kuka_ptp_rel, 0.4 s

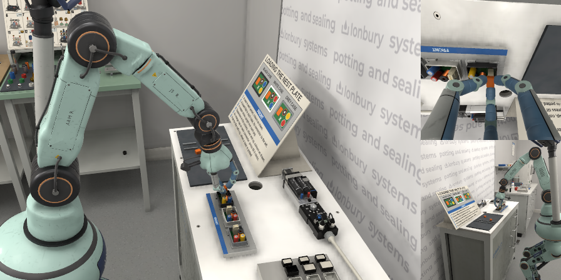R joints -6 6 123 -5 26 -53, 417 37 61, 25 0 -97, 45 89 12, 13, tips 0 -16 146, 12 7 147, -11 6 146. Torso joints 200. Base. Camera 185 -920 845, 17 83 -53, 98 -20 0

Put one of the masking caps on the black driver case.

PTP_REL {A1 0.39, A2 3.61, A3 -6.75, A4 2.50, A5 10.73, A6 -2.55}
GRIP(0.0)
SET_index({index_x 0.0, index_y -1.4, index_z -0.7})
SET_middle({middle_x -1.1, middle_y 0.5, middle_z 0.5})
